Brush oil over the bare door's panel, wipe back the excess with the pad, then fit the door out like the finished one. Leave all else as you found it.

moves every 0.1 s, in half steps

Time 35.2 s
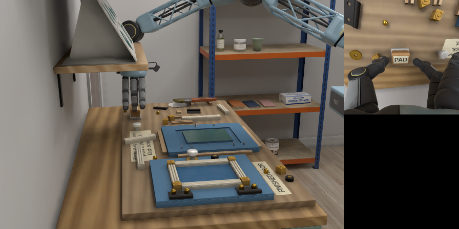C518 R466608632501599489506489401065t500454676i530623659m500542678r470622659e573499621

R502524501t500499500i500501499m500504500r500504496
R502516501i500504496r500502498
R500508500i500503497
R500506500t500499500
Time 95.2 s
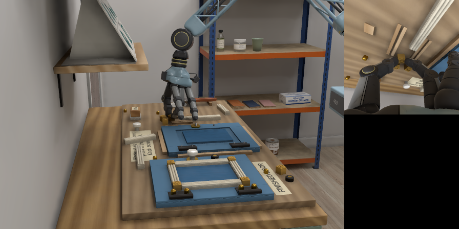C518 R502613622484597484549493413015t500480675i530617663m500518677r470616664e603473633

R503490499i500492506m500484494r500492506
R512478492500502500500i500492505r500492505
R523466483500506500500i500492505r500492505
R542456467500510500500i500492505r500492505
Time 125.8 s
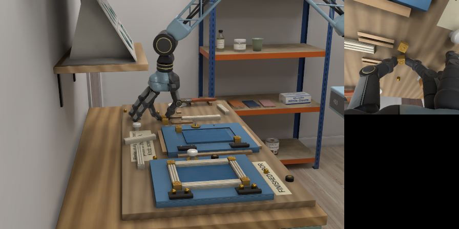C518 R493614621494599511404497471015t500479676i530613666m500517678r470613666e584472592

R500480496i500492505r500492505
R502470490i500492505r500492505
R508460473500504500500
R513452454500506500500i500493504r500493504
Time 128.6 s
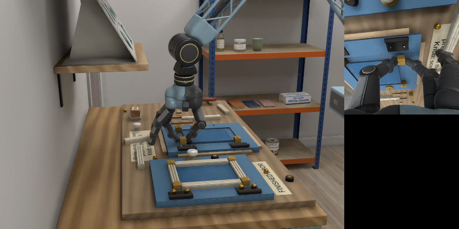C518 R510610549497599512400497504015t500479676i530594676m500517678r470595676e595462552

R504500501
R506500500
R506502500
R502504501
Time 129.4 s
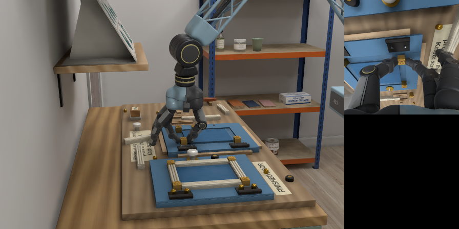C518 R511610548497599512400497504015t500480675i530594676m500518678r470595676e595462552

R499504491
R501504492
hold
hold
R501500498t500506498m500489496
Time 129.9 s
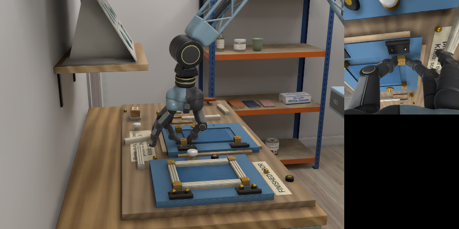C518 R511611547497599512400497504015t500480675i530594676m500518678r470595676e595462551

Rt500502499m500496499
Rt500499500m500501500
hold
Rt500499500m500501500
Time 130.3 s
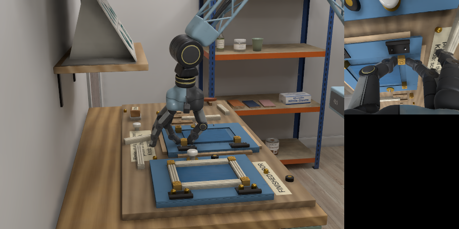C518 R511611547497599512400497504018t500478676i530594676m500519678r470595676e595462551

R500498500m500501500
R500492500t500497500i500502499m500504500r500502499
R500486500t500493500i500511495m500508500r500511495
R500478500t500492500i500520489m500508500r500516491
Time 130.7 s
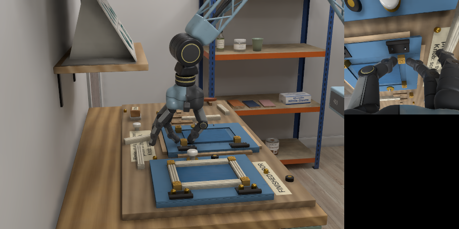C518 R511609547497599512400497504024t500476676i530597675m500523678r470598674e596461551

R498472499499500502500t500494500i500517490m500505500r500520488
R491474501495500507500t500497500i500515490r500518488
R484482503491500512500i500511492r500514490
R475492504487498519500i500509493
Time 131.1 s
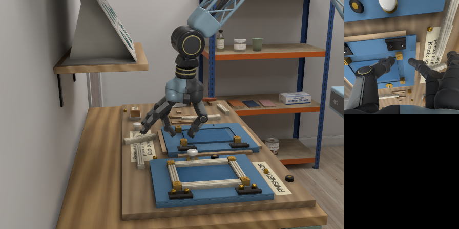C518 R509604547492599509400492504035t500470676i530618662m500528678r470620661e599458553

R473500505485498522500i500506495r500504496
R482508504490498516500i500504497
R489512500495500509500
R498518499496500505500r500501499
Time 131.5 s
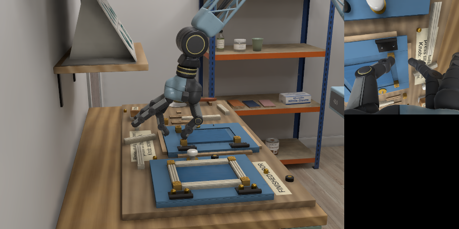C518 R504605547481598502402481504035t500470676i530625657m500528678r470624657e600457558

R502522501
R502528501
R502532501t500497502
R500534500t500495503
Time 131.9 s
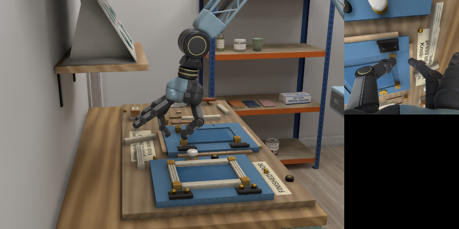C518 R506606547481598501402481504030t500475673i530625657m500528678r470624657e599457559

R497536501t500493504
Rt500491505
Rt500489506
Rt500487507
Rt500486507
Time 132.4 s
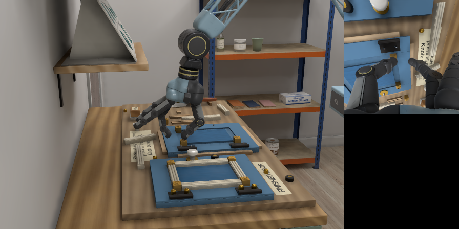C518 R506606547482598501402482504028t500476673i530625657m500528678r470624657e599457559

Rt500490505m500499500
R496530500t500490505
R496522500t500489505
R496506500t500488505
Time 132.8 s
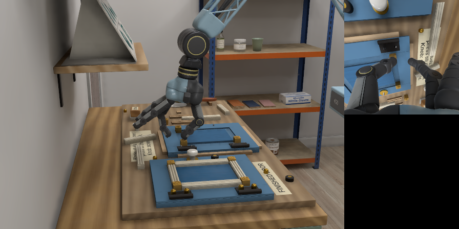C518 R506606547482598501402482504029t500475674i530625657m500527678r470624657e599457559

R497490503500502504500t500487505
R499472515499510502500
R498458529497520501500t500492502
R491460552494536498500t500503499
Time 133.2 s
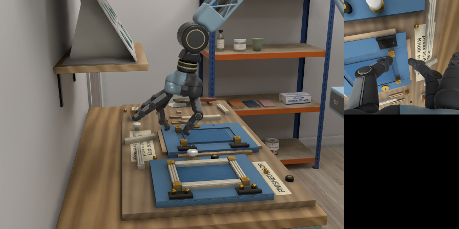C518 R505600551481598501402481512040t500464679i530625657m500527678r470624657e603455559

R488472572492552493500t500506498
R482486594490568492500t500507498
R482498606490578492500t500505498
R483508611493580491500
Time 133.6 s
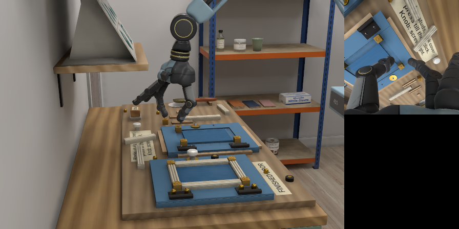C518 R502596570487599502419489557034t500469677i530625657m500527678r470624657e601456563

R481514610493580491500
R481518610495582492500
R483524611496582492500
R483530604498576493500
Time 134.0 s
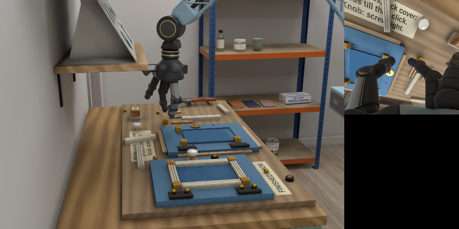C518 R498600594495600502467497594033t500471676i530625657m500527678r470624657e591463566

R484534594500568494500
R489532575501554496500
R494528551501538498500
R497518526501520498500
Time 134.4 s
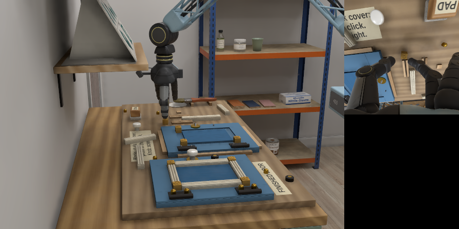C518 R496607610500600502509498600033t500471676i530625657m500527678r470624657e582471569

R498510512503508499500
R499502504502502501500
hold
hold
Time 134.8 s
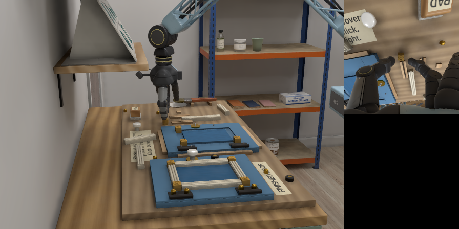C518 R496608612501600503513497599033t500471676i530625657m500527678r470624657e581473569

hold
R501504498
R503510499
R503518499
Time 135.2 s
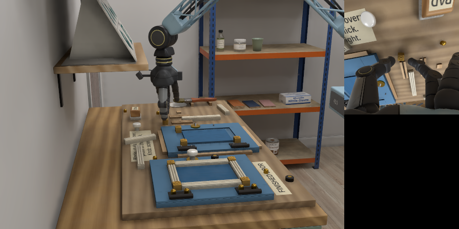C518 R496609612501600503513497599033t500471676i530625657m500527678r470624657e580473569

R502522501
R502522501
R502518501
R500512500
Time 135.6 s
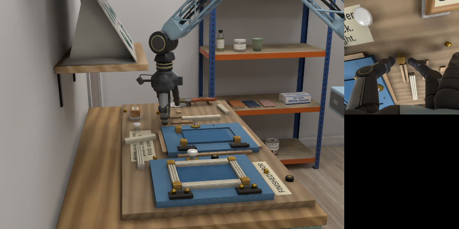C518 R496613612501600503512497599033t500471676i530625657m500527678r470624657e579475569

R500506500
hold
hold
R498502499t500502500m500498500
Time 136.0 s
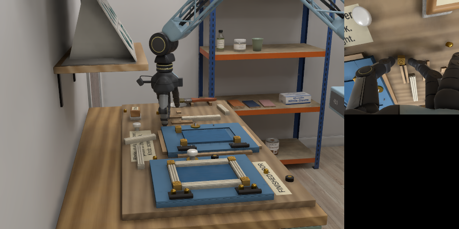C518 R496614612500600503512497599033t500471676i530625657m500527678r470624657e578475569

Rt500505500m500494500
R498502499t500505500
Rt500505500m500494500
Rt500505500m500494500
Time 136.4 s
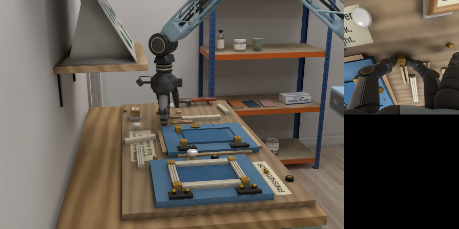C518 R496615612501600503512497599021t500476676i530625657m500521678r470624657e578475569

Rt500505500m500494500
Rt500505500m500494500
Rt500502499m500496498
Rt500505498i500498502m500492496r500498502
R500500500t500508496i500493506m500487494r500495505
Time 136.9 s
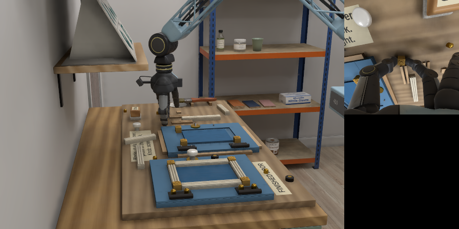C518 R496615612500600503512497599016t500478676i530624657m500518678r470624657e578475569

R500496500i500491508m500487495r500492506
R503492499t500509497i500491507m500487495r500492506
R513484494i500491506r500492506
R526474488500496500500i500493505r500492505
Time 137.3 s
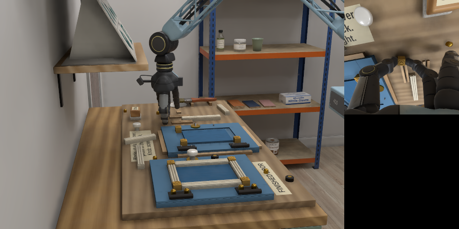C518 R497613611501600503513497599015t500479675i530611668m500517678r470615664e579474569

R547466477500494500500m500486495r500492505
R567466467500492500500t500508497i500501499r500492505
R586470457500488500500r500492505
R598474453501488498500
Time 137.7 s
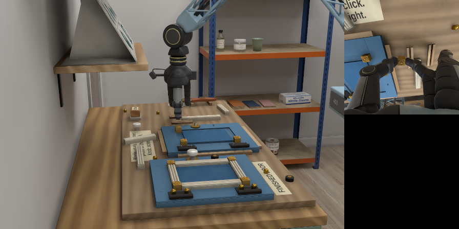C518 R511606604499600503506497600015t500479675i530604673m500517678r470606670e591463566

R604482449501488498500r500492504
R605490447501486498500r500493504
R604498449499486497500i500505497r500493503
R601504452499488497500
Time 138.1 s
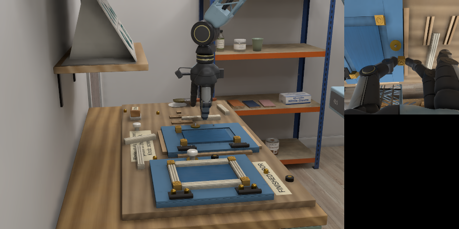C518 R533604593499600503496497600015t500479675i530603673m500517678r470597675e608451562

R588512458499490497500
R570516466501492498500
R544516478501494498500
R523514489
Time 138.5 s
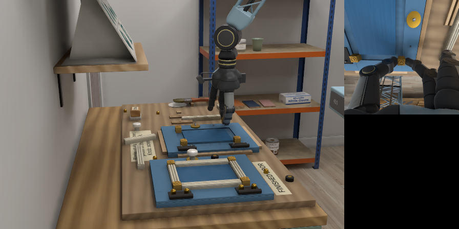C518 R549607586499600504490496599015t500479675i530608671m500517678r470595676e617447561

R510508497498498499500
R503504499
hold
hold
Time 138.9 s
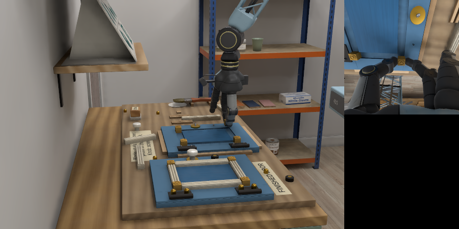C518 R550608585499600503489497599015t500479675i530608671m500517678r470595676e616447561

hold
hold
R491504501500502500500
R483508500500504500500
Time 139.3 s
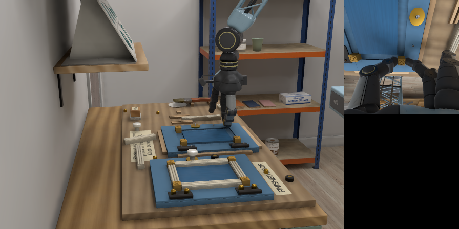C518 R549608585499600503490497599015t500479675i530608671m500517678r470595676e616447561

R487510500
R497508501
R500504500
R501502498
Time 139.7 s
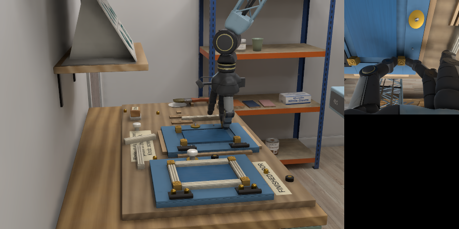C518 R547610585500600503491497600015t500479675i530608671m500517678r470595676e613448561

R500502494
R501502492
hold
R501504498
R502506501
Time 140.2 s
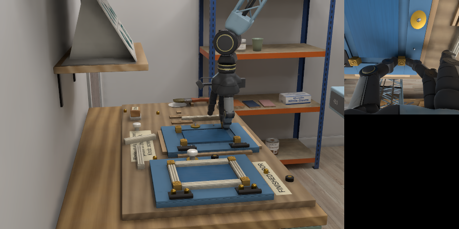C518 R548610584499600503491497600015t500480675i530608671m500518678r470595676e613448560

R503506503
R505506504
R509506503
R512506502
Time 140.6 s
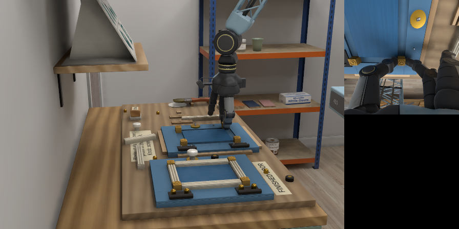C518 R548610585499600502491498600015t500480675i530608671m500518678r470595676e614448561

R512506502
hold
hold
hold
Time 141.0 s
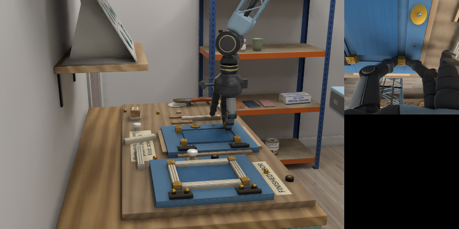C518 R550611585499600503491497600015t500479675i530608671m500517678r470595676e614448561

Rt500506498m500490496
R500500500t500502500m500496499
Rt500499500m500501500
hold
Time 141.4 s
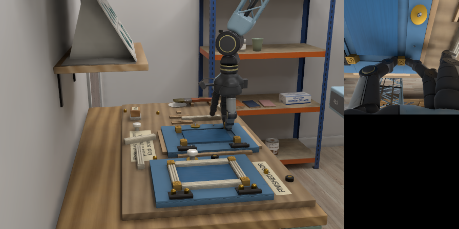C518 R550611585499600503491497600017t500478676i530608671m500518678r470595676e614448561

Rm500501500
R500498500t500499500m500501500
R500492500t500497500i500502499m500504500r500504498
R500486500t500492500i500507495m500509500r500512494
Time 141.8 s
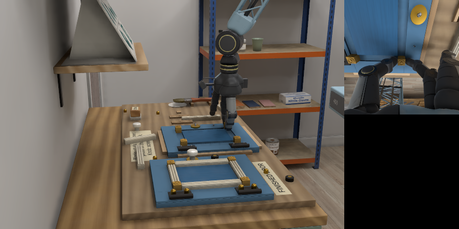C518 R550610585499600503491497600020t500477676i530608670m500520678r470595675e614448561

R500478500t500492500r500516492
R499472502503500499500t500495500i500513490r500520488
R500476511506500500500i500509492m500502500
R500482517513500500500i500509492r500512491
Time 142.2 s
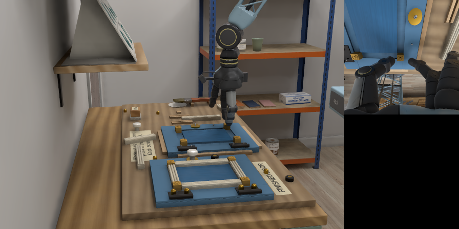C518 R550605586499600505491495599035t500470676i530618663m500528678r470616664e619446560

R502492524519500501500i500506495r500508493
R499500525521500501500i500505496r500506495
R499508519516500502500
R500514511510500502500
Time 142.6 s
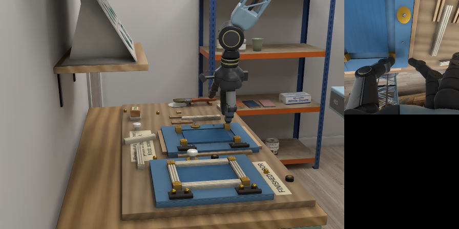C518 R549604591498598518491482598035t500470676i530625657m500528678r470624657e619446554

R501518503
R500522500
R500528500
R500532500t500497502
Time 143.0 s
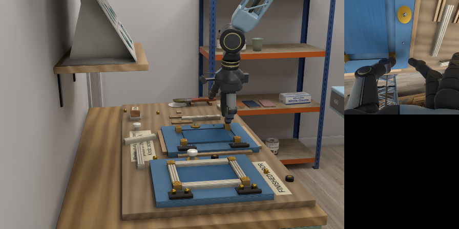C518 R550606590498598518491482598031t500474673i530625657m500528678r470624657e617447553

R499534502t500495504
R500534504t500492505
Rt500489506
Rt500487507
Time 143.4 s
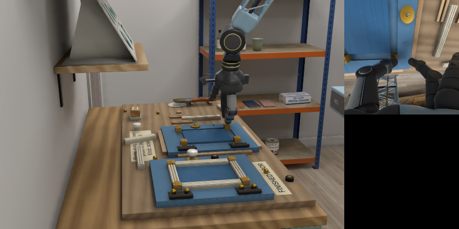C518 R550606589498599517491483598027t500478672i530625657m500528678r470624657e617447554

Rt500485507
Rt500484508
Rt500482508
R499528508t500481508
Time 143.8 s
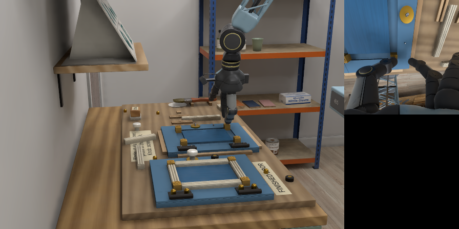C518 R550606589498599516491484598028t500477673i530625657m500528678r470624657e617447554

R499522508t500480508
R500508506t500479507
R499494504t500480506
R493480508t500481504
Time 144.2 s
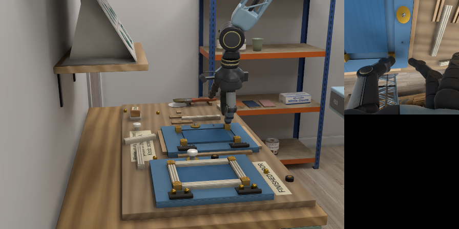C518 R549604591498598517491482598037t500468679i530625657m500528678r470624657e619446554

R485468518503500499500
R471472538496500499500t500504498
R457486559492500499500t500512496
R441506574489498500500t500514496e438526524
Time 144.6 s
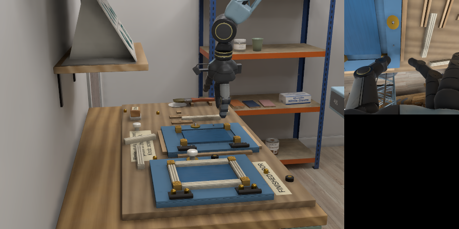C518 R544599598499599515491485598044t500461679i530625657m500528678r470624657e617446558

R433520582487498500500t500509497e417544512
R436530581487500500500e414550526
R444536575489500500500
R459532559491500501500
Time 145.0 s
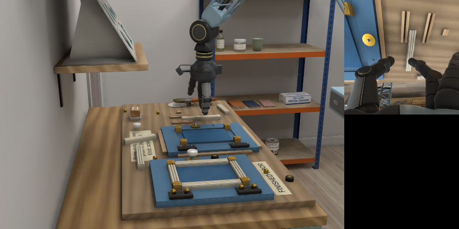C518 R530605615500600506490494599036t500469676i530625657m500528678r470624657e600456564

R470528540493500502500
R482518519
R493510508
hold
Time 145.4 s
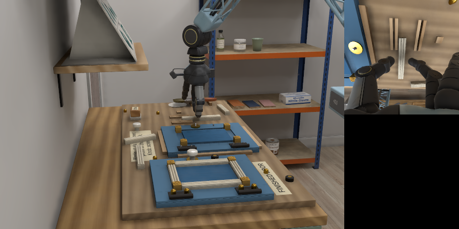C518 R526609621500600503490497599036t500469676i530625657m500528678r470624657e594460570

R500502500500500500500
hold
hold
R502502501
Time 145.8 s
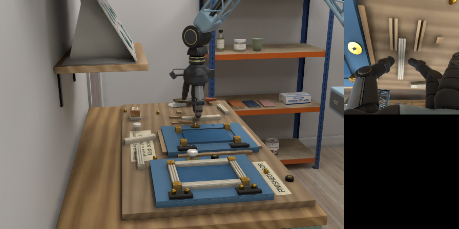C518 R526609621500600503490497599036t500469676i530625657m500528678r470624657e594461570

R504508501
R504518501
R501524503
R501524503
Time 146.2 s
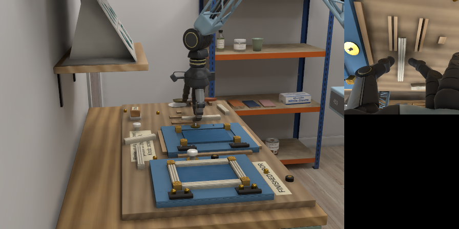C518 R526613621500600503490497599036t500469676i530625657m500528678r470624657e592462571

R502520501
R500514500
R500508500
hold
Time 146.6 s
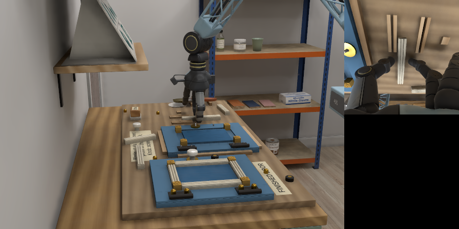C518 R526615621500600502489498599035t500470676i530625657m500528678r470624657e591463572

hold
R500502500t500503500m500496500
R500498500t500504500m500495500
Rt500505500m500495500
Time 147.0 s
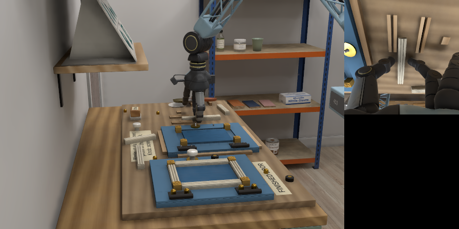C518 R526615621500600502490498599031t500471676i530625657m500525678r470624657e591463572

R501498498t500505500m500495500
Rt500505500m500495500
Rt500505500m500495500
Rt500505500m500495500
